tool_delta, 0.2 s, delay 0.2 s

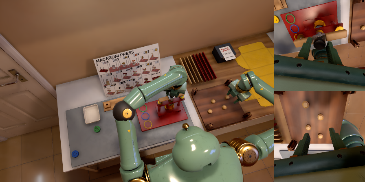R 500 1058 454, 0 100 0, 47 0 -88, 50. L 140 959 438, 0 100 0, 98 0 -17, 38. Base. Camera 1240, -5 90 43, 100 5 0

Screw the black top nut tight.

R500500500 L500499500500499400500 B500500500
